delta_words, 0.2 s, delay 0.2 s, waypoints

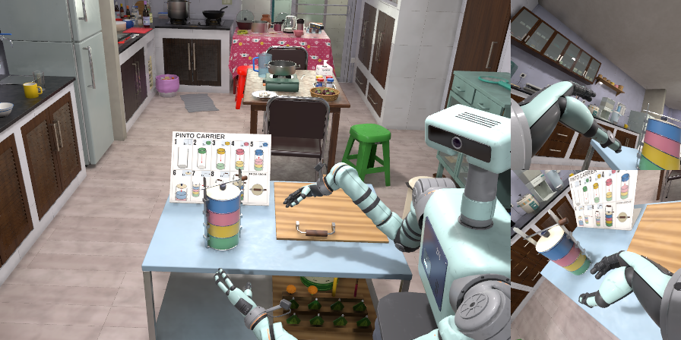R 139 779 1369, -76 45 -46, -27 43 86, 40, tips 13 13 105, 20 65 106, 6 66 106. L -35 840 1046, -20 0 98, 81 56 17, 81, tips 13 10 103, 18 -89 104, 3 -90 105. Base. Camera 988, 1 43 90, 100 -3 0

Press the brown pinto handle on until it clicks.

R right 31 down 20 away 28 tipaway 10 cw 2 tipright 14 close 1t500500500i500500500m500500500 L right 0 tipaway 0 B500500500
